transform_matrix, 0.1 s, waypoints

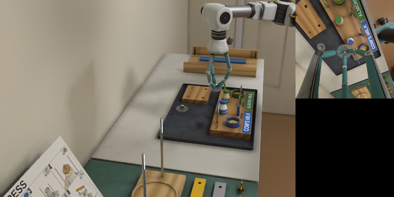R 517 -220 172, 1 0 -100, -57 82 -1, 10, tips 0 -11 199, 9 5 199, -11 7 199. Base. Camera 229 1260 836, 34 -83 -44, -93 -36 -3
matrix: -0.819 -0.573 0.011 0.517 -0.573 0.819 -0.003 -0.220 -0.007 -0.008 -1.000 0.172; gripper: 0.010; thumb: 0.000 -0.011 0.199; index: 0.009 0.005 0.199; middle: -0.011 0.007 0.199
base: 0.000 0.000 0.000

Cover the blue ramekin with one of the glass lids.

matrix: -0.819 -0.574 0.006 0.467 -0.574 0.819 -0.002 -0.179 -0.004 -0.005 -1.000 0.178; gripper: 0.000; thumb: 0.000 0.001 0.194; index: -0.007 -0.004 0.191; middle: 0.006 -0.003 0.192
